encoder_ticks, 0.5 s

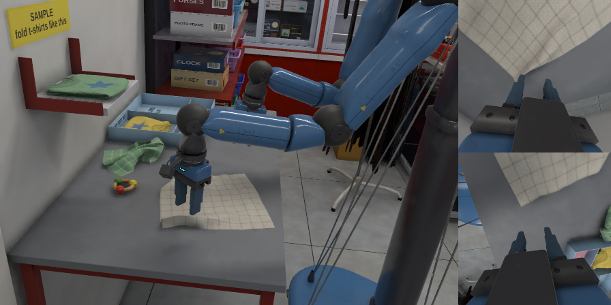R joints -24 8 102 -2 -101 -76, 482 -50 919, 17 3 -99, 97 16 17, 40. L joints 12 26 72 2 -96 -139, 592 313 895, 4 -3 -100, -80 60 -5, 40. Torso joints 756. Base. Camera 457 1141 1443, 5 -90 -43, -99 -8 7
1779,2138,3210,2020,904,1178,40,2181,2348,2862,2072,954,472,40,756,0,0,2048

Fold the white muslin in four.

1746,2174,3111,2030,925,1139,40,2168,2205,3046,2063,908,687,40,756,0,0,2048
